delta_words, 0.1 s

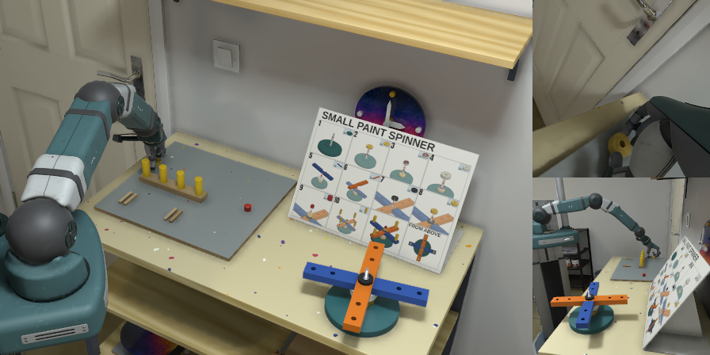R -298 1121 1658, 0 100 0, 13 0 99, 15, tips 17 25 106, 18 67 108, 7 44 70. Camera 1135, 1 57 82, 100 -2 0

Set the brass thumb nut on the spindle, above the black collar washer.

R up 5 tipaway 0 close 15t501505499i501494498m500500497
